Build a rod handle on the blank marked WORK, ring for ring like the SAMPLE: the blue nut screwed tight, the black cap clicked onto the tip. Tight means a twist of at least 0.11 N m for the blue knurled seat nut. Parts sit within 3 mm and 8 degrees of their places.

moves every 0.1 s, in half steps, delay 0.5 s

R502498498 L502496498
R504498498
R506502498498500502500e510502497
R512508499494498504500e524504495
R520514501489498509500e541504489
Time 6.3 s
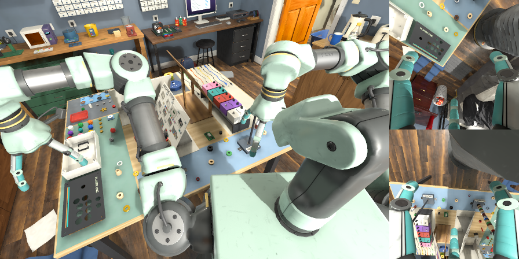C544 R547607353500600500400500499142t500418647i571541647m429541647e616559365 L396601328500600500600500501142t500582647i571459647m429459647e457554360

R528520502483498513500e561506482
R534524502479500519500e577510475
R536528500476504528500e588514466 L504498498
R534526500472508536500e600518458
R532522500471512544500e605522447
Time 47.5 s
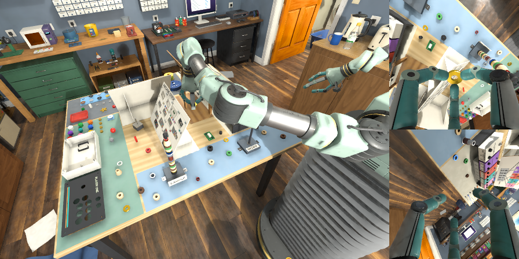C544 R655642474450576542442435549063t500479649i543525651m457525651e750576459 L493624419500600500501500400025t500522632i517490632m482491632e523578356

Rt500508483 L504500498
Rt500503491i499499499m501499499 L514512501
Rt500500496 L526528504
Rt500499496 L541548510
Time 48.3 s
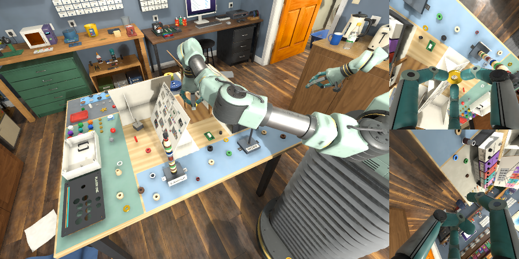C544 R655642474450576542442435549050t500528604i531518647m469518647e750576459 L494625419500600500501500400025t500521632i517490632m482491632e523578356

L555612517
L545618515
Rt500500501 L535620514
L525622510
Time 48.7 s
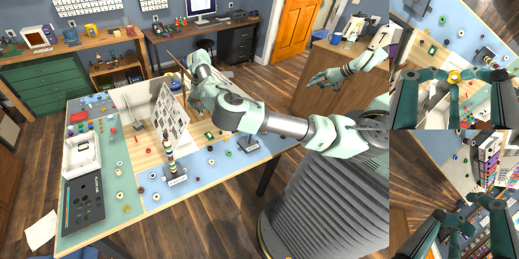C544 R655642474450576542442435549050t500527600i531518646m469518646e750576459 L503639422500600500501500400025t500522632i517490632m482490632e521585354

Rt500500502 L514624507
Rt500501502 L506624506
L500622504
L498610504e512554529
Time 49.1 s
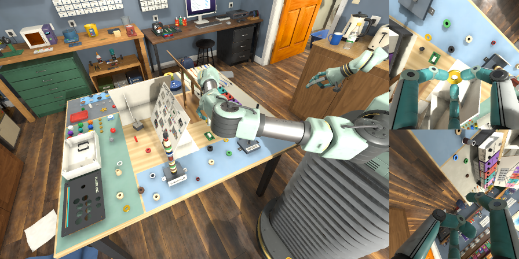C544 R655642474450576542442435549050t500528599i531518646m469518646e750576459 L511657425500600500501500400025t500522632i517490632m483491632e521592355

L498594502
L500570502
L500546500
L502526500
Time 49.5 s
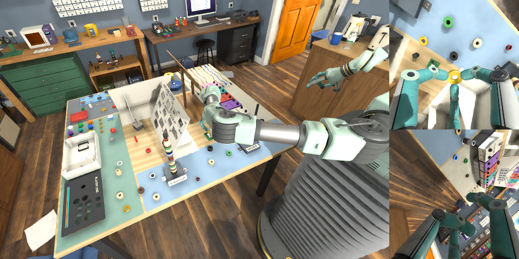C544 R655642474450576542442435549050t500528602i531518646m469518646e750576459 L513679427500600499501499400025t500522632i517490632m483491632e521602358

L500514498i496504497
L500508498
hold
hold
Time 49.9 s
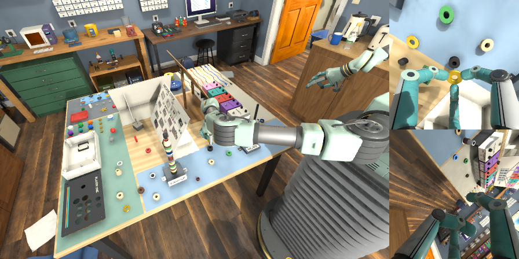C544 R655642474450576542442435549051t500529602i531518646m469518646e750576459 L512695428500600500501500400025t500522632i517490632m483491632e523611362

hold
hold
hold
hold
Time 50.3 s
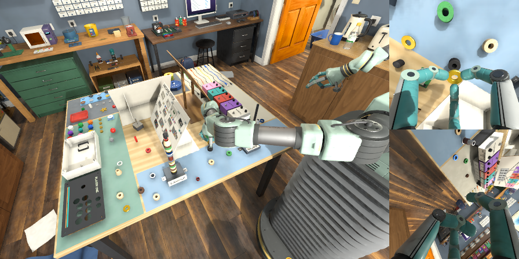C544 R655642474450576542442435549051t500529602i531518646m469518646e750576459 L512698428500600500501500400025t500522632i518491632m483491632e524613363

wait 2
L502514498
L502534496
L504548496
L502548498
L502536500
L502526498500500502500
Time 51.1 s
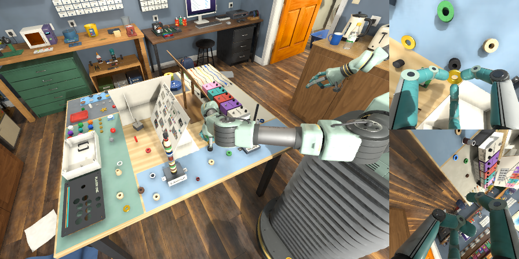C544 R655642474450576542442435549051t500529602i531518646m469518646e750576459 L512699428500600500501500400025t500522632i518491632m483491632e524614363

L502514498
hold
hold
hold
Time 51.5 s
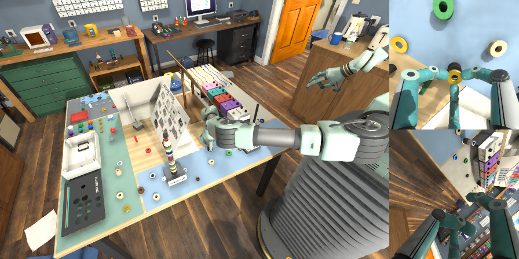C544 R655642474450576542442435549051t500529602i531518646m469518646e750576459 L512707428500600500501500400025t500522632i518491632m483491632e525617364

Lt500497499i498502499m503502498
Lt500500501i499500500m501500500
Lt500502500i501499500m499499500
Lt500503500i503498500m497498500
Lt500505500i504498500m496498500
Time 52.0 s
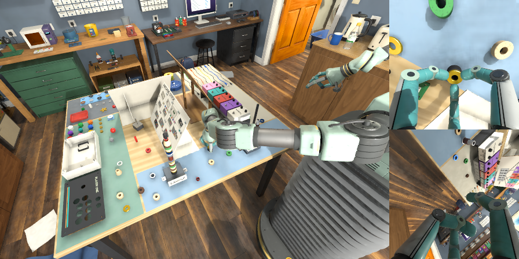C544 R655642474450576542442435549051t500529602i531518646m469518646e750576459 L512709428500600500501500400025t500522632i518491632m483491632e526620365

Lt500507500i507496500m492496500
Lm494496501
Li504497501
L502496498
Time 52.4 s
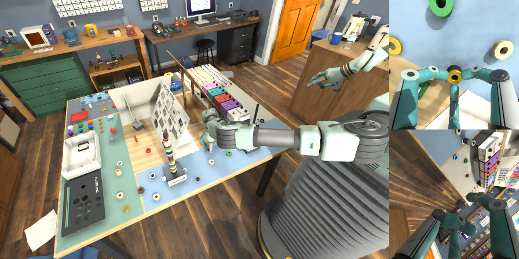C544 R655642474450576542442435549051t500529602i531518646m469518646e750576459 L512710428500600500501500400028t500524633i519490632m482490632e526620365

Li501499500m499499500
hold
hold
R490512493 L502480498
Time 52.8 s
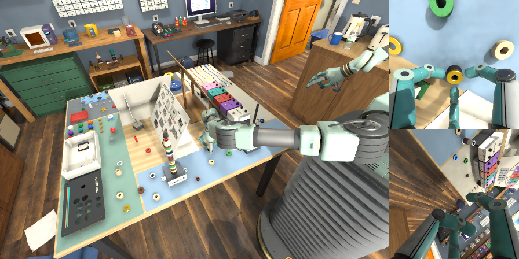C544 R655642474450576542442435549051t500529602i531518646m469518646e750576459 L512710428500600500501500400042t500530633i525487632m475486632e526620365

R475526488 L502466498
R459546481 L502456498
R444562477 L502458498
R432576474 L500470498
R424584471
R420590467
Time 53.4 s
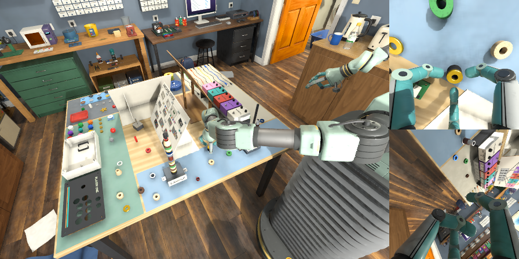C544 R653644473450576542442435549051t500529602i531518646m469518646e748577461 L512707428500600500501500400044t500531633i526485632m474485633e525618364

R418594465e376580532
R418594465e379582522
R418592465e388586511 L504496498
R418594465e392588501
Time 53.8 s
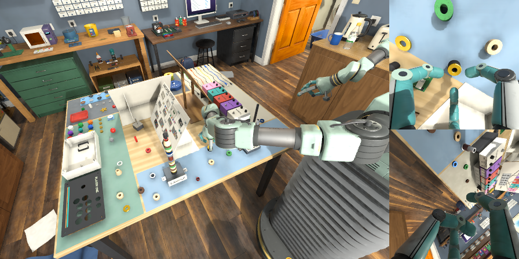C544 R644654470450576542442435549051t500529602i531518646m469518646e737582467 L512702428500600500501500400044t500531633i526485632m474485633e524616363

R418594465
R420590467
R424588469500498502500
R430580470e424570475
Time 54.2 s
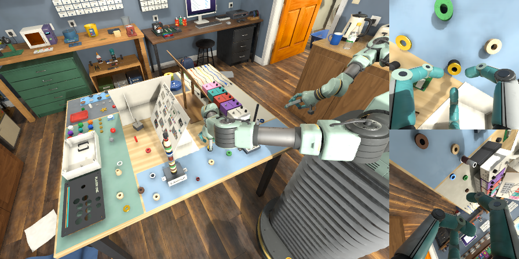C544 R629670465450576542442435549051t500529602i531518646m469518646e716595473 L512702428500600500501500400044t500531633i526485632m474485633e524615363

R440570474
R455550479
R469534486
R483520491
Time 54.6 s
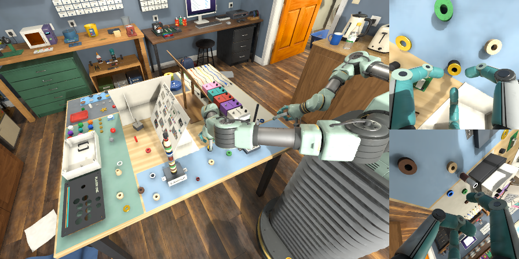C544 R615687459450576542442435549051t500529602i531518646m469518646e697610472 L512702428500600500501500400044t500531633i526485632m474485633e524615363

R492512495
hold
R498500498
hold
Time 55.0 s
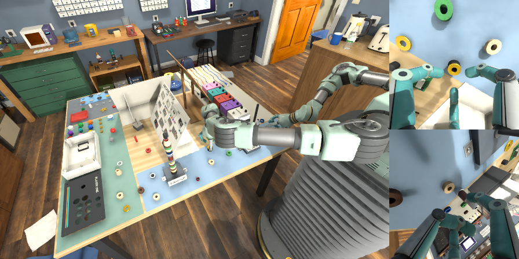C544 R603699455449576542442434548051t500529602i531518646m469518646e684623467 L512702428500600500501500400044t500531633i526485632m474485633e524615363

hold
hold
hold
hold
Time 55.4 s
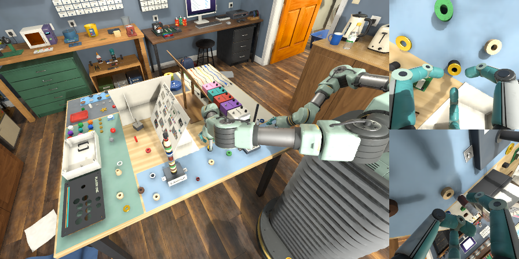C544 R602701454449575542442434548051t500529602i531518646m469518646e683625466 L512702428500600500501500400044t500531633i526485632m474485633e524615363

L504496500
R506496500
hold
hold
R502498500
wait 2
R502516498
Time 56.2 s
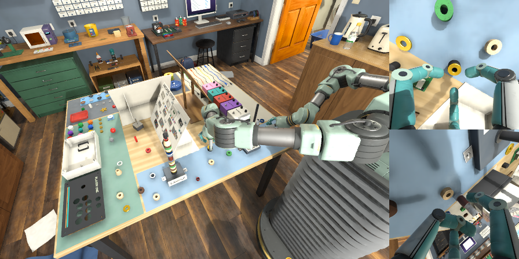C544 R602701454449576541442434548051t500529602i531518646m469518646e683625466 L512702428500600500501500400044t500531633i526485632m474485633e524615363

R502534498502500500500
R504550498e491532487
R502548500e491530487
R504540500
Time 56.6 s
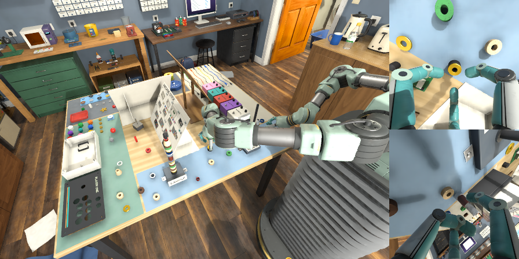C544 R602701454449575542442434548051t500529602i531518646m469518646e683625466 L512702428500600500501500400044t500531633i526485632m474485633e524615363

R502528500
hold
R502504498500500500500
hold
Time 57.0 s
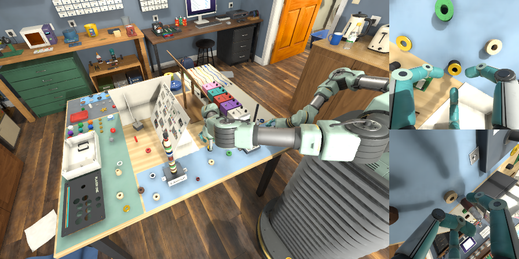C544 R602706454449575542442434548051t500529602i531518646m469518646e683628465 L512702428500600500501500400044t500531633i526485632m474485633e524615363

hold
Ri496498501m504498501
hold
Ri496498501m504498501
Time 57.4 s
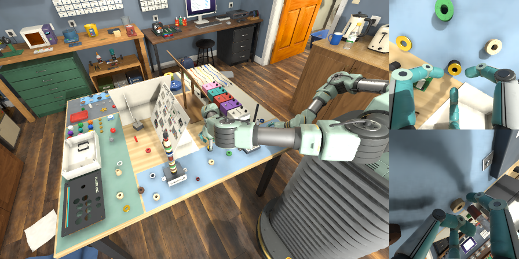C544 R602712454449575542442434548051t500529602i531518646m469518646e682632463 L512702428500600500501500400044t500531633i526485632m474485633e524615363

Ri496498501m504498501
Ri495497500m505497500
Ri495497500m505497500
Ri494497499m506496499
Ri494497499m506497499
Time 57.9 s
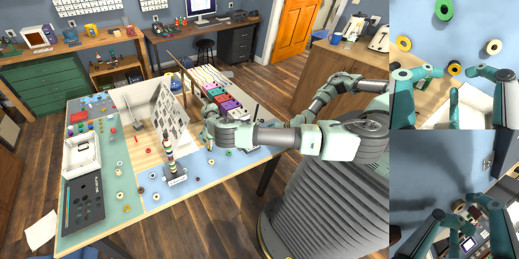C544 R602713454450575542442434548046t500529602i528516647m472516647e682632463 L512702428500600500501500400044t500531633i526485632m474485633e524615363

Ri494497499m506497499
Ri494497499m507497499
hold
Rm509497497
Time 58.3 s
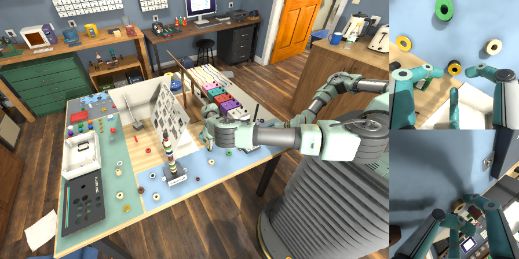C544 R602713454450575542442434548039t500529602i523514648m477514648e682632463 L512702428500600500501500400044t500531633i526485632m474485633e524615363

Rm510497497
Rm511498497 Lt500493499i498501501m502501501
Lt500498503
Lt500497502i498501501
Lt500493498i498501501m502501501
Lt500493498i498501501m502501501
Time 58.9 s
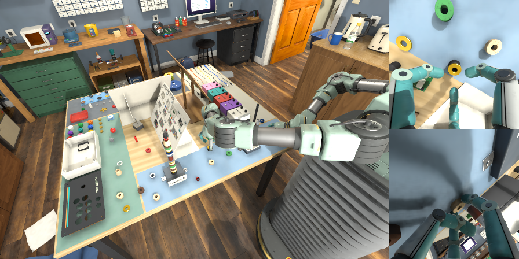C544 R602712454449575542442434548036t500529602i522512648m478512648e682632463 L512702428500600500501500400044t500531633i526485632m474485633e524615363

Lt500493498i498501501m502501501
Lt500493497i498501501m502501501
Lt500493497i498501501m502501501
Lt500493497i498501501m502501501
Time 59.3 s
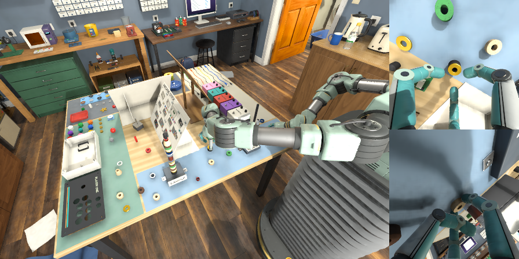C544 R602712454449575542442434548036t500529602i523512649m480511648e682632463 L512702428500600500501500400039t500527634i524486633m476486633e524615363

Lt500493497i498501501m502502501
Lt500493496m501501501
Lt500493496i500500501m500500501
Lt500494496i500500501m500500501
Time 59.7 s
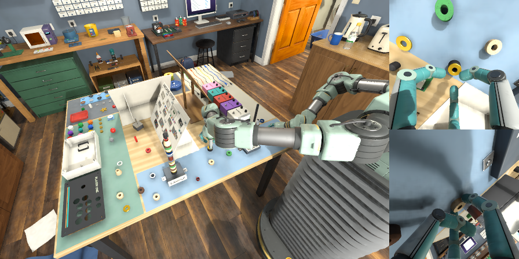C544 R602712454449575542442434548036t500529602i523512649m480511648e682632463 L512702428500600500501500400030t500518631i522487635m478487635e524615363

Lt500494496i501500502m500500502
R502496498 L504494500t500494496i501499502m499500502
R502484498 L506482506506498502500t500494496m499499502
R502468498 L509470511512496501500t500494496i501499502m498499502
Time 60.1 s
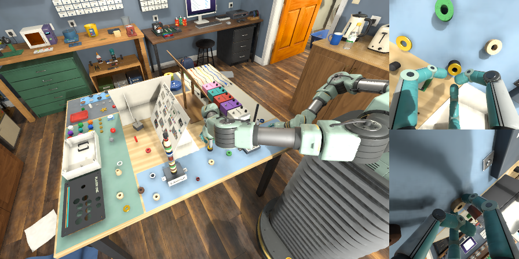C544 R602712454449575542442434548036t500529602i523512649m480511648e682632463 L512702428500600500501500400021t500509627i520488636m480488636e524615363

R502458500 L511462513520492503500t500494495
R502456500 L511462511524488505500t500495495i501499501m498499501
R504470500 L510474501530486506500t500495496i502499502m498499502
L507490492535484508500t500495496
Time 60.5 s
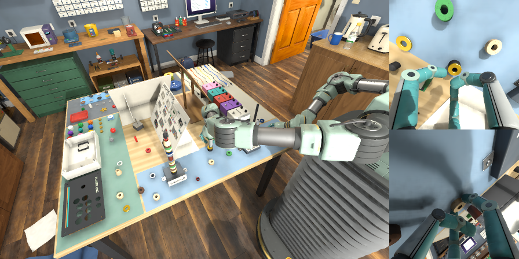C544 R602712454449575542442434548036t500529602i523512649m480511648e682632463 L512702428500600500501500400017t500500621i521488638m479488638e524615363

L505504482537482508500t500495496m499499501
L503508480539482508500t500495496i502499501m499499501
L503512478538482506500t500495496i502499501m498499501
L503512478540482506500t500496496i502499501
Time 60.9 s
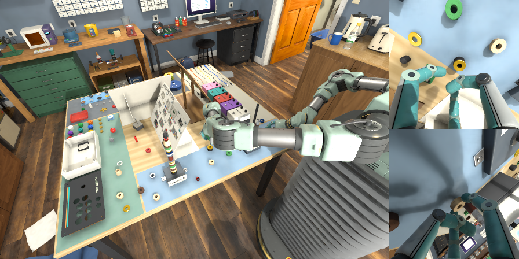C544 R602706454449575542442434548036t500529602i524511649m481511648e683628465 L513696431497599511506512401024t500492615i522487640m477487640e522612356

L505512478538482506500t500496496i501499501m499499501
L505512480539484508500t500496497i501499501m499499501
L505510482535486508500t500496498i501499501m499499501
L503508484530488506500t500496499i501500501m499499501
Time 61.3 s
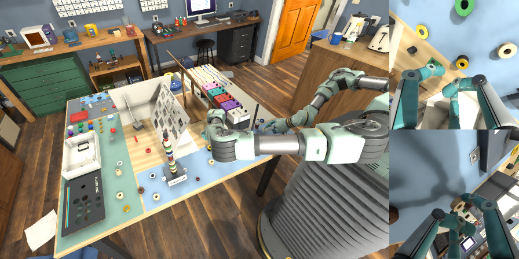C544 R602705454450575542442434548036t500529602i524511649m481511648e683628465 L514697429491595529514530406031t500487611i524486641m475486642e520613346

L503504488522490505500t500496499i501500501
L503504490516494503500t500496499m499499501
L504502494510496501500t500496499i501499501
L504500496506498502500t500497499i501499501m499500501
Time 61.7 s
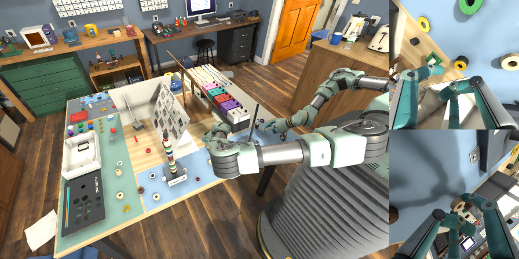C544 R602705454450575542442434548036t500529602i524511649m481511648e683628465 L513700426483584551523553419038t500481606i526485643m473485643e520618332

Lt500497498i501499501m499500501
Li501499501m499500501
Lt500499498i501499501m498499501
Li502499501
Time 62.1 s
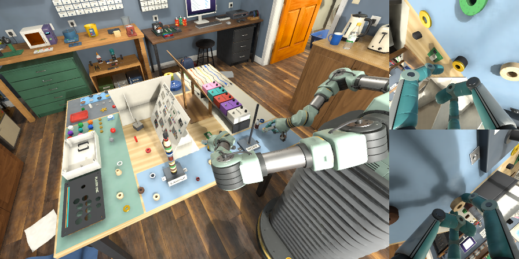C544 R602705454450575542442434548036t500529602i524511649m481511648e683628465 L514701424478577560526563427042t500476605i528484644m472484644e521620328

Lm498499501
Li501500501
Lt500500501
hold
